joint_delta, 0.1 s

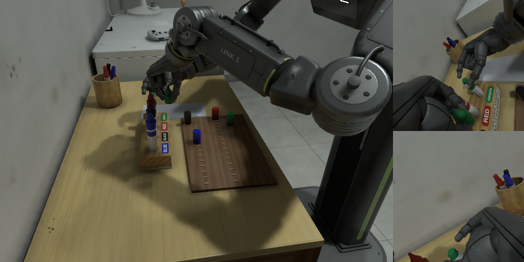R joints 27 33 -59 100 -24 -35 149, 565 -41 867, 47 81 -35, 86 -51 -3, 19, tips 13 17 105, 13 61 106, 6 37 61, -9 34 54, -18 33 49. L joints 44 29 -52 102 47 -70 9, 525 46 893, 0 1 -100, -70 71 0, 16, tips 13 -25 105, 19 -54 105, 5 -52 106, -8 -37 47, -18 -35 43. Torso joints 735. Base. Camera 555 682 1195, -13 -83 -54, -99 16 -1

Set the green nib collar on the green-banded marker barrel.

R493495505491486509506499t500501500i500500500m500500501r500500501l501500501 L500500500500500500500485t501489497i499506498m500504499r500500500l501501501 B500500500
